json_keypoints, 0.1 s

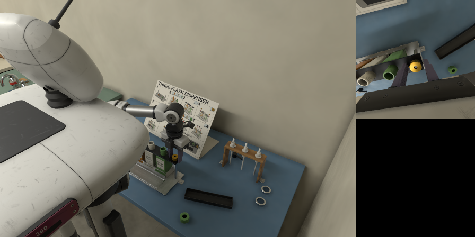R 559 -14 139, 0 0 -100, -6 -100 0, 40. Base. Camera -49 -482 852, 67 49 -56, 59 -81 -1
{"arm": {"points": [559.4, -14.7, 259.5, 561.0, 16.0, 139.6, 557.6, -44.3, 139.3]}, "base": [0.0, 0.0, 0.000]}

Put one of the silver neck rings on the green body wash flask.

{"arm": {"points": [559.5, -15.2, 266.0, 561.2, 15.5, 146.1, 557.7, -44.8, 145.8]}, "base": [-0.1, 0.0, 0.000]}
